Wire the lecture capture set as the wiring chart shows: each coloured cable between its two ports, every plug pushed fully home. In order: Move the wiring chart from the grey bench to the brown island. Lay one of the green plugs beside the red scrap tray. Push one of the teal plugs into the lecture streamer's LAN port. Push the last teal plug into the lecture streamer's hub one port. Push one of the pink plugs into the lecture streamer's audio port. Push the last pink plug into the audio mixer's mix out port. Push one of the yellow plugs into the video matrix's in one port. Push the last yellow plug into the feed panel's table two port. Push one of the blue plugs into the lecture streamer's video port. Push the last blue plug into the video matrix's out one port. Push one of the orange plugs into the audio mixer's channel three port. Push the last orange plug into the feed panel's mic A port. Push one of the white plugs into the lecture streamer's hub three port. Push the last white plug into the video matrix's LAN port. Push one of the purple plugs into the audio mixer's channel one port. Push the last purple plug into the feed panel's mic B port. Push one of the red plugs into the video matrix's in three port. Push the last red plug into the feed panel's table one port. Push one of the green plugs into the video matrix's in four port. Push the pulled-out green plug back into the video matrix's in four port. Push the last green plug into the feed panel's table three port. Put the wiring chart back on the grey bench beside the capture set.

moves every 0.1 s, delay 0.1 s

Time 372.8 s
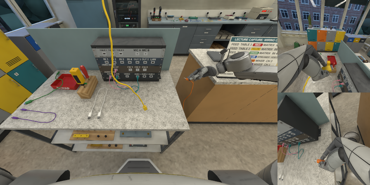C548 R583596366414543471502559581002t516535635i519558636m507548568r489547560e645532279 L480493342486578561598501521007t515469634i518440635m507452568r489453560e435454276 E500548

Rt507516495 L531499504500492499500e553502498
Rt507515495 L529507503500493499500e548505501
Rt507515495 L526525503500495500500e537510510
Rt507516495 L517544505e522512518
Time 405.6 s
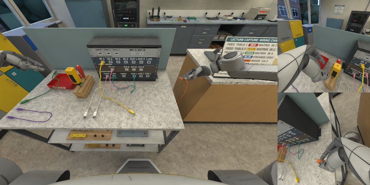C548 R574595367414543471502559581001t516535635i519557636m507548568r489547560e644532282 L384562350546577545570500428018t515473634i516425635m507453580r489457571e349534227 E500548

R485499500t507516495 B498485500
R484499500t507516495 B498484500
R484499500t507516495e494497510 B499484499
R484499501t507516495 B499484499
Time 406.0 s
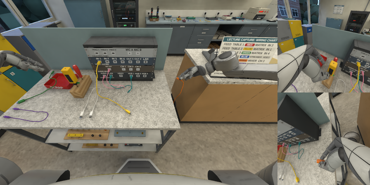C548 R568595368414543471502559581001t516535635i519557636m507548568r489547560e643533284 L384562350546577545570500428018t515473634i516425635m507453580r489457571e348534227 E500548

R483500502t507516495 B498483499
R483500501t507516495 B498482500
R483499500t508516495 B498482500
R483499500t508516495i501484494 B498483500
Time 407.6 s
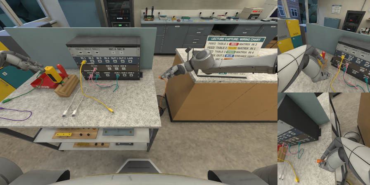C549 R540595371415543470501559581001t516535634i518558636m507548568r489547560e633531299 L384562350546577545570500428018t515473634i516425635m507453580r489457571e348534227 E500548

R489499499t507515496i502484494 B499489500
R490500500t507515496 B499490500
R491500500t507515495 B499491500
R493499500t507515495 B500492500
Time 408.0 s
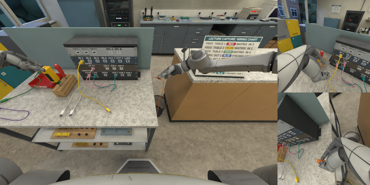C548 R536595372415543470501559581002t516535635i518558636m507548568r489547560e631530301 L384562350546577545570500428018t515473634i516425635m507453580r489457571e349534227 E500548

R495499500t508516495 B500494499
R495498500t507515496 B499495500
R496499499t507515496 B499496500
R497499498t507515496 B500497500
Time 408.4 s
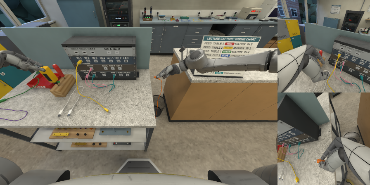C548 R533595372415543470501559581002t516535634i518558636m507548568r489547560e630530303 L384562350546577545570500428018t515473634i516425635m507453580r489457571e349534227 E500548

Rt507516495
Rt507516495
Rt507515495
Rt507515496
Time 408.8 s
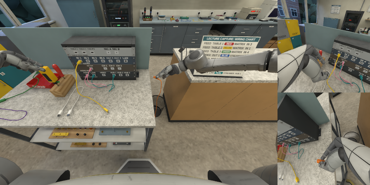C548 R533596372415543470501559581001t516535634i518558636m507548568r489547560e630530303 L384562350546577545570500428018t515473634i516425635m507453580r489457571e349534227 E500548

Rt507515496
Rt507515496
Rt507515495
Rt507515495
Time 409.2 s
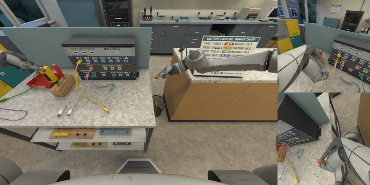C548 R533595372415543470501559581002t516535634i518558636m507548568r489547560e630530303 L384562350546577545570500428018t515473634i516425635m507453580r489457571e349534227 E500548

Rt507515495
Rt507515496
Rt507515496
Rt507515496
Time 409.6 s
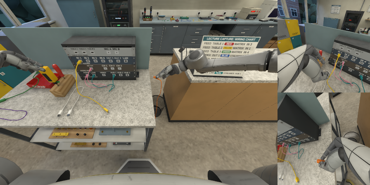C548 R533595372415543470501559581002t516535634i518558636m507548568r489547560e630530303 L384562350546577545570500428018t515473634i516425635m507453580r489457571e349534227 E500548

Rt507515496
Rt507515495
Rt507515495
Rt507515495
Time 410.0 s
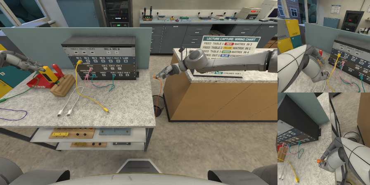C548 R533596372415543470501559581001t516535634i518558636m507548568r489547560e630530303 L384562350546577545570500428018t515473634i516425635m507453580r489457571e349534227 E500548

Rt507515496i503484493
Rt507515496
Rt507515496 Lt500501500i500499500
Rt507516496 L503488498500498500500
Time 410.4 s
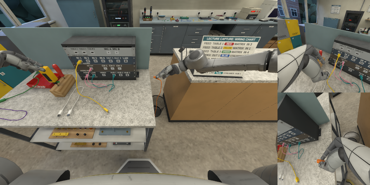C548 R533595372415543470501559581002t516535634i518557635m507548568r489547560e630530303 L384562350546577545570500428018t515473634i516425635m507453580r489457571e349534227 E500548

Rt507516496 L507472498500495500500
Rt507516496 L511465498500487500500t500501500
Rt507516495 L514468497500476500500
Rt507516495 L516472497500467501500
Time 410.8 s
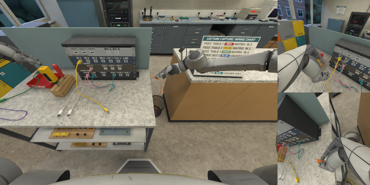C548 R533595372415543470501559581002t516535635i518557635m507548568r489547560e630530303 L387552350540576551579500438020t514474634i517424635m507453580r489457571e349531230 E500548

Rt507516495 L518473497500464501500
Rt507515496 L521475498500464501500
Rt507515496 L524477498500465501500e527437563
Rt507515496 L527483498500465501500e538436566
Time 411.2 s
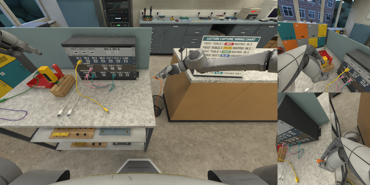C548 R533596372415543470501559581002t516535635i518558635m507548568r489547560e630530303 L392542349511576564599499483020t514475634i517424635m507453580r489457571e353514247 E500548

Rt507516495 L530488498500464501500e547440568
Rt507516495 L531498499499464501500e555448567
Rt507516495 L530507499499464501500e561454562
Rt507516496 L527513499499464500500e559469558
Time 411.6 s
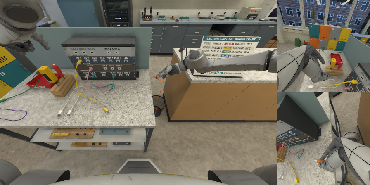C549 R533595372415543470501559581002t516535635i518558635m507548568r489547560e629530303 L404539348475576560592500539020t514475634i517424635m507453580r489457571e376486277 E500548

Rt507515496 L524517500500464500500e554484555
Rt507515496 L521521501499465500500e550494550
Rt507516495 L518524501499465500500e546500544
Rt507516495 L516525501500465500500e540506540
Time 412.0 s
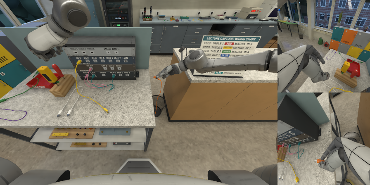C549 R533595372415543470501559581002t516535635i518558635m507548568r489547560e629530303 L412547348448576540562500579020t514475634i517424635m507453580r489457571e397481297 E500548

Rt507516495 L514525501500465500500e533512536
Rt507516495 L512525501500465499500e527517533
Rt507516495 L511526502500465499500e521521531
Rt507516495 L509527502500465500500e514525528
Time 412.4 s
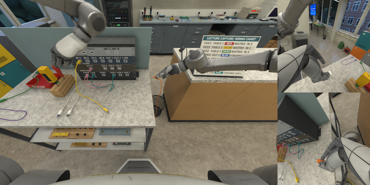C549 R533595372415543470501559581002t516535635i518558635m507548568r489547560e629530303 L417556347436575514522500598020t514475634i517424635m507453580r489457571e406484307 E500548

Rt507515496 L508527502500465500500e507529526
Rt507515496 L507527502501465499500e500531522
Rt507516495 L507527502501465499500
Rt507516495 L506528501500465500500
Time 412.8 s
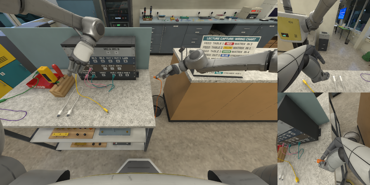C549 R533596371415543470501559581002t516535635i518557635m507548568r489547560e629530302 L421568347438575478466500594020t514475634i517424635m507453580r489457571e409498317 E500548

Rt507516495 L504528502500465500500e480538511
Rt507516495 L503528502501465500500e472540506
Rt507516495 L502528501501465499500e468540501
Rt507516495 L502528500501464499500e468535496
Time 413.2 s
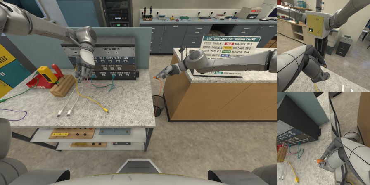C549 R533596371415543470501559581002t516535635i518558635m507548568r489547560e630530302 L424578347452575454430499571020t514475634i517424635m507453580r489457571e402509320 E500548

Rt507516495 L502528499500464499500e466534491
Rt507516495 L502527499500464499500e466530487
Rt507516495 L501528499500464499500e465525481
Rt507516495 L501528499501464500500e464524478
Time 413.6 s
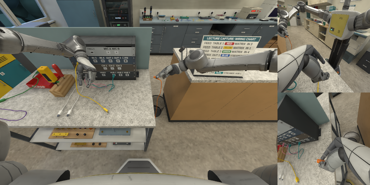C549 R533595371415543470501559581002t516535635i518558635m507548568r489547560e630530302 L427591347485574435403500523020t514475634i517424635m507453580r489457571e385523314 E500548

Rt507516495 L500528498501464500500
Rt507516496 L500527498501464499500
Rt507516496 L500527498501464499500
Rt507516495 L500528497501464500500
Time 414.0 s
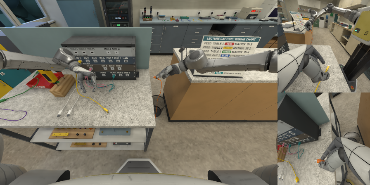C549 R533596371415543470501559581002t516535635i518558635m507548568r489547560e630530302 L429601347513574435402500479020t514475634i517424635m507453580r489457571e374528306 E500548

Rt507516495 L500528496500464500500
Rt507516495 L500528496501463499500
Rt507516495 L499529496501463499500
Rt507516495 L499528496501472500500
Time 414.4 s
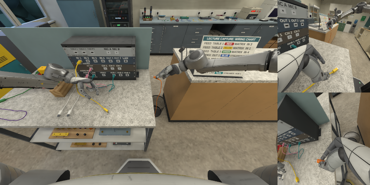C549 R533596372415543470501559581002t516535635i518558635m507548568r489547560e630530303 L430615347547574452429500430020t514475634i517424635m507453580r489457571e360533288 E500548

Rt507516495 L500526497501484500500
Rt507516495 L501519498
Rt507516495 L501510499
Rt507516495 L500502499
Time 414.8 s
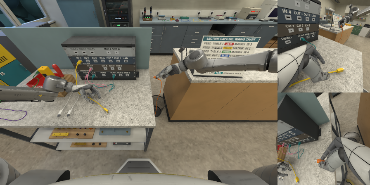C549 R533596372415543470501559581002t516535635i518558635m507548568r489547560e630530303 L430623347553574459439500421020t514475634i517424635m507453580r489457571e357537285 E500548

Rt507516495
Rt507516495
Rt507516495
Rt507516495
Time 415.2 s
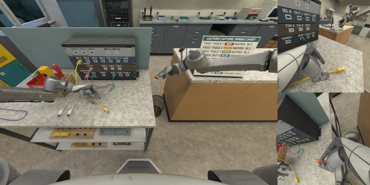C549 R533596372415543470501559581002t516535635i518558635m507548568r489547560e630530303 L430623347553574459439500421020t514475634i517424635m507453580r489457571e357537285 E500548

Rt507516495
Rt507516495
Rt507516495
Rt507516495
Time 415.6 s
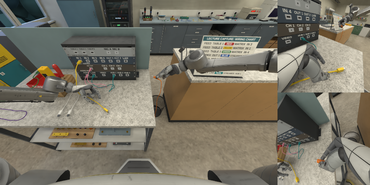C549 R533596372415543470501559581002t516535635i518558635m507548568r489547560e630530303 L430623347553574459439500421020t514475634i517424635m507453580r489457571e357537285 E500548

Rt507516495
Rt507516495 L503500497
Rt507516495 L513502490
Rt507516495 L522504482
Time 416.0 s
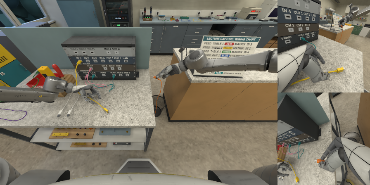C549 R533596372415543470501559581002t516535635i518558635m507548568r489547560e630530303 L431623346553574459439500421020t514475634i517424635m507453580r489457571e357537285 E500548

Rt507516495 L526506478
Rt507516495 L524508480500500501500
Rt507516495 L521510483
Rt506516495 L517511487
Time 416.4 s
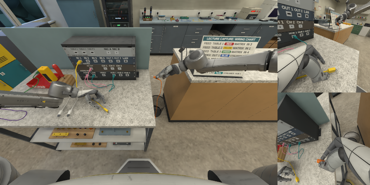C548 R533596372415543470501559581002t516535635i518558635m507548568r489547560e630530303 L441626339553575459439500421020t514475634i517424635m507453580r489457571e356538284 E500548

Rt506516495 L511513490
Rt506516495 L507512493
Rt506516495 L504511495
Rt506516495 L503509497
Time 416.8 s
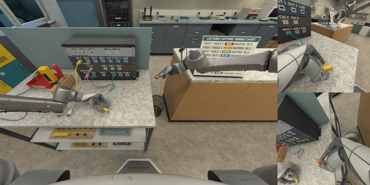C549 R533596372415543470501559581002t516535635i518558635m507548568r489547560e630530303 L445631335553575459439500421020t514475634i517424635m507453580r489457571e357542285 E500548

Rt506516495
Rt506516495
Rt506516495 L500500499
Rt506516495 Lt500498500i499502500
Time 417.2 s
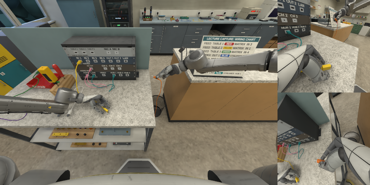C548 R533596372415543470501559581002t516535635i518558635m507548568r489547560e630530303 L445633335553575459439499421020t514475634i517424635m507453580r489457571e357544285 E500548

Rt506516495 Lt501496500i500505500
Rt506516495 Li500505500
Rt506516495 Lt501496500i500505500
Rt506516495 Lt501496500i500505500
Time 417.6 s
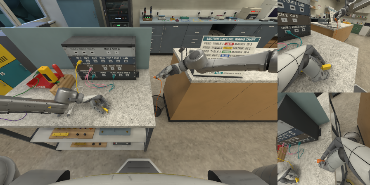C548 R533596372415543470501559581002t516535635i518558635m507548568r489547560e630530303 L445633335552575459439499421016t515473634i517428635m507453580r489457571e357544285 E500548

Rt506516495 Lt501496500i500505500
Rt506516495 Lt501496500i501505500
Rt506516495 Lt501496500i501505500
Rt506516495 Lt501495500i501505500
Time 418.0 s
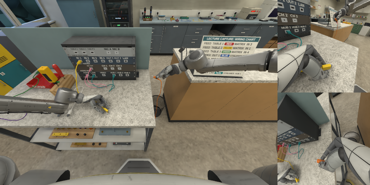C548 R533596372415543470501559581002t516535635i518558635m507548568r489547560e630530303 L445633335552575459439499421009t515469634i517435636m507453580r489457571e357544285 E500548

Rt506516495 Lt501495500i500505500
Rt506516495 Lt501495500i500505500
Rt506516495 Lt501495500i500506500
Rt506516495 Lt500498499i500502499
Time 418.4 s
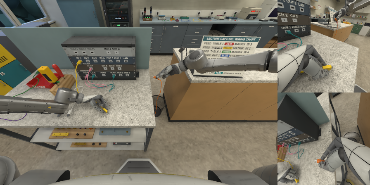C549 R533596372415543470501559581002t516535635i518558635m507548568r489547560e630530303 L445633335552575459439499421003t516465635i517439636m507453580r489457571e357544285 E500548

Rt506516495 Lt501492498i502508497m500500499r500500499
Rt506516495 Lt501486495i502514494m500500496r500500497
Rt506516495 Lt501488497i502511496
Rt506516495 Lt500492498i501507498m500500497r500500497
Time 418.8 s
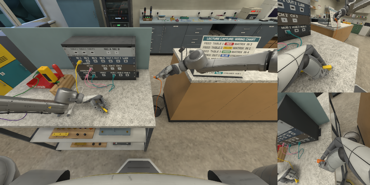C549 R533596372415543470501559581002t516535635i518558635m507548568r489547560e630530303 L445633335553575459439500421001t516464634i517441636m507453577r489457568e357544285 E500548

Rt506516495 Lt500493498i501507497m500500497r500500497
Rt506516495 Lt500493498m500500497r500500497
Rt506516495 Lt500493498i501508497m500500497r500499497
Rt506516495 Lt500493498m500500497r500499497
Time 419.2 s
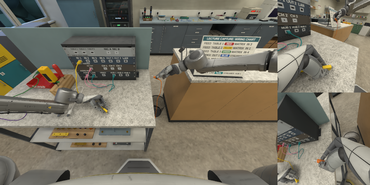C549 R533596372415543470501559581002t516535635i518558635m507548568r489547560e630530303 L445633335553575459439500421001t516464634i517440635m507453574r489457565e357544285 E500548

Rt506516495
Rt506516495 Lt500493498m500500497r500499498
Rt506516495
Rt506516495
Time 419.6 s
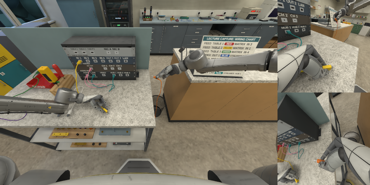C549 R533596372415543470501559581002t516535635i518558635m507548568r489547560e630530303 L445633335553575459439500421002t516464634i517440635m507453570r489455562e357544285 E500548

Rt506516495 Lt500493498m500499498r500499499
Rt506516495
Rt506516495
Rt506516495
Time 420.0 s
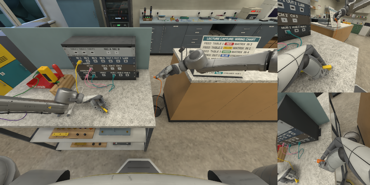C549 R533596372415543470501559581002t516535635i518558635m507548568r489547560e630530303 L445633335553575459439500421002t516464634i517440635m507451569r489454561e357544285 E500548

Rt506516495
Rt506516495
Rt506516495
Rt506516495 Lt500493498
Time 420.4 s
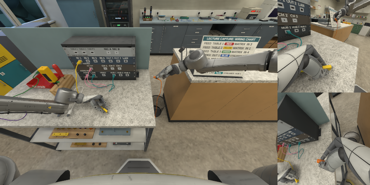C549 R533596372415543470501559581002t516535635i518558635m507548568r489547560e630530303 L445633335553575459439500421002t516464634i517440635m507451569r489454561e357544285 E500548

Rt506516495 Lt500493498
Rt506516495 Lt500493498
Rt506516495 Lt500493498
Rt506516495 Lt500493498
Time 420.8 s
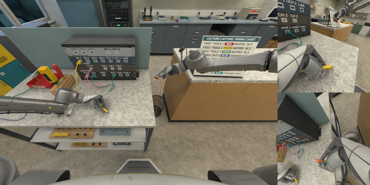C549 R533596372415543470501559581002t516535635i518558635m507548568r489547560e630530303 L445633335553575459439500421002t516464634i517440635m507451569r489454561e357544285 E500548

Rt506516495 Lt500493498
Rt506516495 Lt500493498
Rt506516495 Lt500493498
Rt506516495 Lt500493498
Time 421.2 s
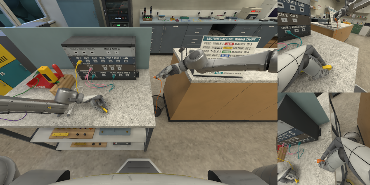C549 R533596372415543470501559581002t516535635i518558635m507548568r489547560e630530303 L445633335553575459439500421002t516464634i517440635m507451569r489454561e357544285 E500548

Rt506516495 Lt500493498
Rt506516495 Lt500493498
R501493499t506516495 L500494500500501500500t500489497i502510496
R501479499t506516495 L498479502499504501500t501486496i503514495
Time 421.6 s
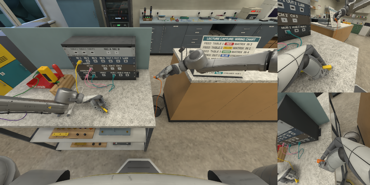C549 R533595372415543470501559581002t516535635i518558635m507548568r489547560e630530303 L445633335552575459439500421002t516464634i517441635m507451569r489454561e357544285 E500548

R501468499t506516495 L497467505497510503500t501485496
R501466498t506516495 L497466508495521506500t501483494i502517493r500499499
R502473499t506516495 L497471510493530509500t501480493i502521491
R502486500t506516495 L495474512492534511500t502477491i504524489e538481549
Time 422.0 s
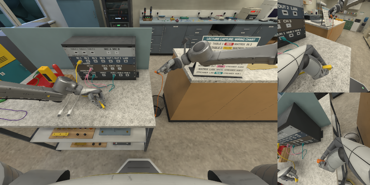C548 R533583372415543470501559581002t516535635i518558635m507548568r489547560e630523301 L443621337534575444421491440001t516463634i518441635m507452568r489453560e365531296 E500548

R501495500t506516495 L494475512493534513500t502474489i504526487m500500499e538489545
Rt506516495 L493476511494534514500t503471488i501528485
Rt506516495 L494476510496534514500t503469487i504530484
Rt506516495 L494476509498535514500t503469486e543490536
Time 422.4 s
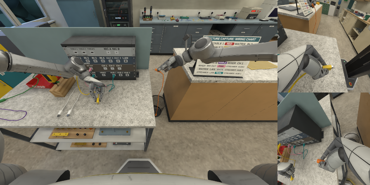C549 R533582371415543470501559581002t516535635i518558635m507548568r489547560e630522299 L439612341496573432406474477000t516463634i518441635m507452568r489453560e375527307 E500548

Rt506516495 L494477509500535514500t503469486e541492531
Rt506516495 L492479510501534514500t503469486
Rt506516495 L492479510502534513500t503470487
Rt506516495 L491480509504535513500t503470487
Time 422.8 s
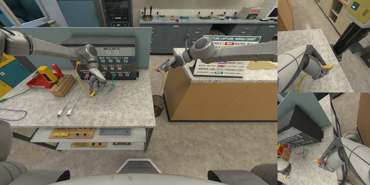C549 R533581371415543470501559581002t516535635i518558635m507548568r489547560e630522299 L434603346453569445412456521000t516463634i518441635m507452567r489453560e390521318 E500548

Rt506516495 L490480508506535513500t503470487
Rt506516495 L489480507507535512500t503470487
Rt506516495 L489481507508534510500t503470487
Rt506516495 L488482508509534509500t503470487
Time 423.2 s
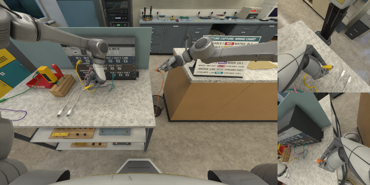C549 R533581371415543470501559581002t516535635i518558635m507548568r489547560e630522299 L428596351423562482440440553000t516463634i518441635m507452567r489453560e402512321 E500548

Rt506516495 L486482508510534508500t503470487
Rt506516495 L485483509511534507500t503470487e503472487
Rt506516495 L485483509512534505500t503470487
Rt506516495 L484483509512534504500t503470487
